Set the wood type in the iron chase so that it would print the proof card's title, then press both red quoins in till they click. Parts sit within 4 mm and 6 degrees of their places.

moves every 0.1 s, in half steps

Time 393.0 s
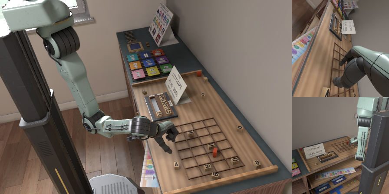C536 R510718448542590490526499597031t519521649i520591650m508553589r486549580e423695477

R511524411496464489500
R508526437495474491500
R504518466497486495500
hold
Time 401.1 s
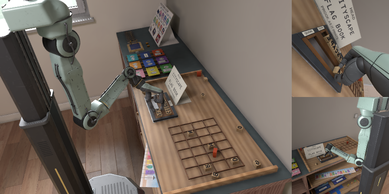C536 R497729533510587451598500520015t519532649i521579650m509554576r486551567e407697488

R500492498t501488500i499513500m500498509r500499506
R500484500t500490499i499507500m499498509r500499506
R500480500t500498499i500501500m499500507r500499506
R500480500t500502500i500498500m499500505r500499506
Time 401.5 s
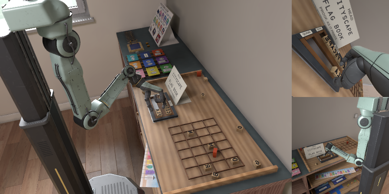C536 R497726533510587451598500520031t520521648i520590650m508552586r486549575e408697489

R500482500
R500480500t500502500
R500480500
R500482500t499501500
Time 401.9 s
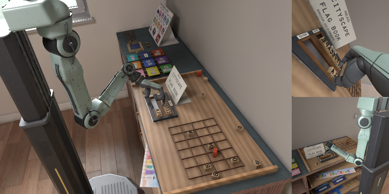C536 R497722533510587451598500520027t520524648i520589650m507552589r486549579e409697490

R500488500
hold
hold
hold
hold
